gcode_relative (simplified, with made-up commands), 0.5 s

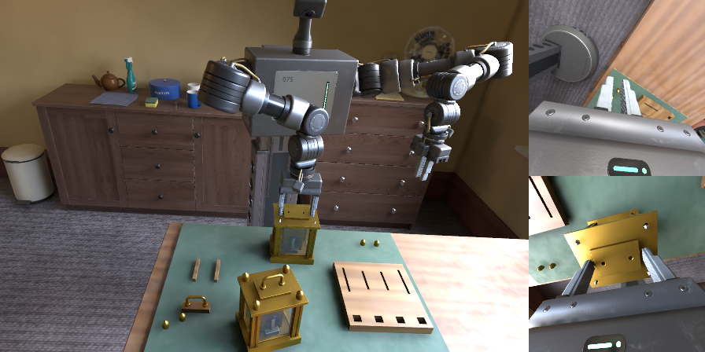R 430 -89 169, 0 0 -100, -21 -98 0, 82. L 380 340 238, 0 0 -100, 99 17 0, 14. Base. Camera 1220 -406 765, -84 22 -50, 22 97 7

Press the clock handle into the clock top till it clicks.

T1 G91 G1 X7.9 Y-13.3 Z25.8 A0.0 B0.0 C0.0 S71.6
